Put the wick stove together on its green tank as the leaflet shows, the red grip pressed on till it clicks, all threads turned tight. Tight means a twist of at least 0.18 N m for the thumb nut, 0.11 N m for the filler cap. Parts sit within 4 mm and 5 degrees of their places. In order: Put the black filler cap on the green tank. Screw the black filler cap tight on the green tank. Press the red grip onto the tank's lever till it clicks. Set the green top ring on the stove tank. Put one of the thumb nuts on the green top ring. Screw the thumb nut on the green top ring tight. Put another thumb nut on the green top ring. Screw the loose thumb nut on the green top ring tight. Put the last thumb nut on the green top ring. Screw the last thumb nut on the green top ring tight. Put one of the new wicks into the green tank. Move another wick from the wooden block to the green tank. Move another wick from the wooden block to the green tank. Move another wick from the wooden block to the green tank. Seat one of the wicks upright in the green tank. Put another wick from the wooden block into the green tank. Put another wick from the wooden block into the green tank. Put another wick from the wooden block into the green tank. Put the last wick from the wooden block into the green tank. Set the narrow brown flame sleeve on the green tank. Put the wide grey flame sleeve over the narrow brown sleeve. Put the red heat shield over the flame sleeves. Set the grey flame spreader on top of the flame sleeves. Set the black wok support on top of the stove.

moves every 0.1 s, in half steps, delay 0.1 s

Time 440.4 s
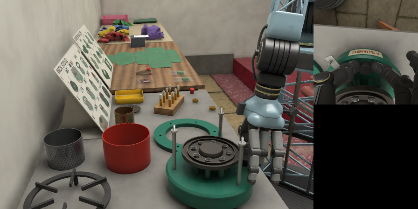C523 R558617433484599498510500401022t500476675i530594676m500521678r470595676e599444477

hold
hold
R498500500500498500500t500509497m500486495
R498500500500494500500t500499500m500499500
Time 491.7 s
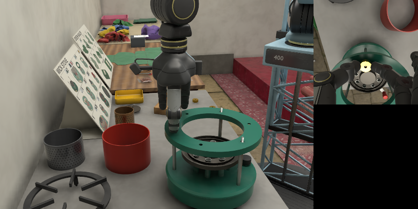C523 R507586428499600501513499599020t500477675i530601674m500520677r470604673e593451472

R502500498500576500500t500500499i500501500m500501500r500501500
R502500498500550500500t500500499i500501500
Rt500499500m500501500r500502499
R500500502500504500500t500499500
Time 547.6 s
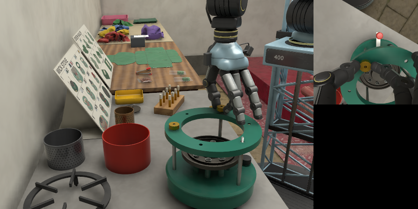C523 R542586452501600499542499409021t500476676i530602673m500520678r470603671e585431518

R502498500498598500500r500493504
R502498500500600500500
R502498500500600500500i500497501
R502498500500598500500
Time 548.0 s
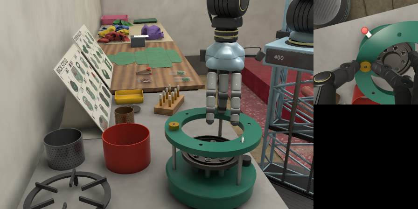C523 R542586452500600498472498404021t500477675i530597676m500520678r470596676e591429513

R502498500498598500500
R502498500498598498500
R502498500500600498500
R502498500500600500500
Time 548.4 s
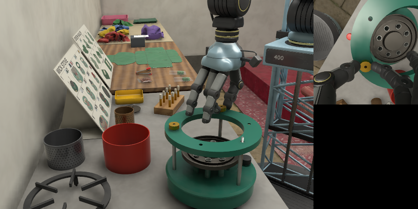C523 R542586452499600498416498446021t500477675i530594676m500520678r470595676e596429508

R504498501500598500500
R504498501500598500500
R504500501500598500500
R504498501500598500500
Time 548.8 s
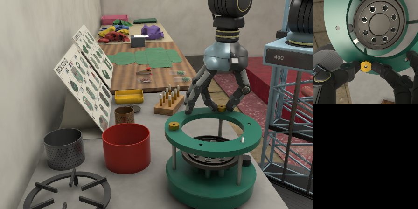C523 R542586452498600499401499514021t500477675i530594676m500521678r470595676e602429502

R504498503500598498500
R504500501500600498500
R504500501500600500500
R504500501500598500500t500509497m500482493
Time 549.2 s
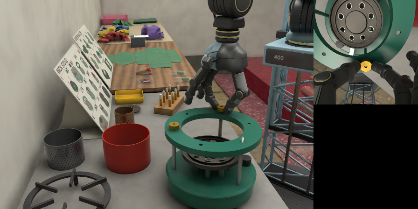C523 R542586452498600500434499575021t500478675i530594676m500521678r470595676e607430497

R504500501500598498500
R504500501500598498500
R504500501500600500500e522508473
R504500501500596500500t500506498m500489496
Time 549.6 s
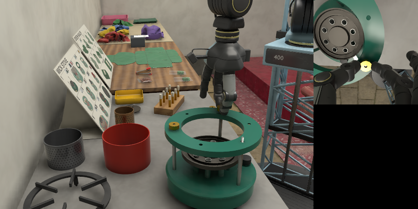C523 R542586452499600501499499600020t500477675i530594676m500521678r470595676e612431490

R502500498500586498500t500501500m500498500
R502500498500566498500t500500499m500501500
R504500499500536500500t500499500m500501500
hold
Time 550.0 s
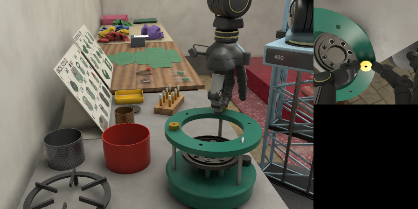C523 R542586452500600501557499582023t500476676i530594676m500522679r470595676e616433485

Rt500499500m500501500
Rt500496500m500504500
Rt500494500i500514493m500506500r500513493
Ri500517491r500517491
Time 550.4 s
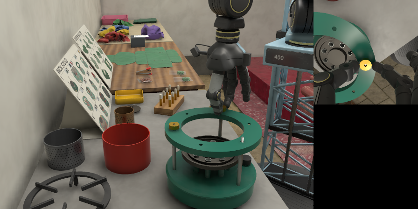C523 R543586452500600501561499579028t500473676i530594676m500525678r470595676e617433485

Rt500497500i500517490m500502500r500517490
R498498500500492500500t500499500i500516489r500515489
R498494502500476500500i500514490r500511491
R500492502500452500500i500510492r500510492
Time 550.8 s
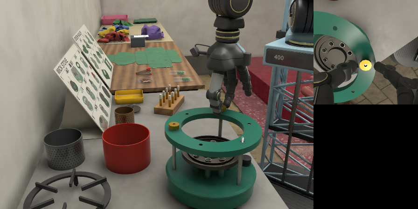C523 R542586452499600501558499582035t500470676i530616664m500528678r470616664e616433485

R502492502500426500500i500505495r500507495
R500494502500410500500
R498496502500404500500i500502498
R498498502500404500500r500501499
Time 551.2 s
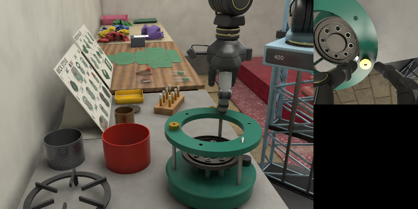C523 R542584453499600501507499600035t500470676i530623657m500528678r470624658e613431490

R500498502500404500500
R500498502500406500500
R500498502500406500500
R500500500498404500500
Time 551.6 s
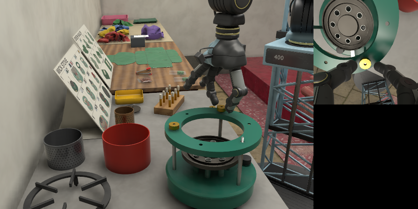C523 R542584453499600501442499582035t500470676i530625657m500528678r470623658e609429496

R500500500498404500500
R500498500500406500500
R500498500500406502500
R500500500500404500500
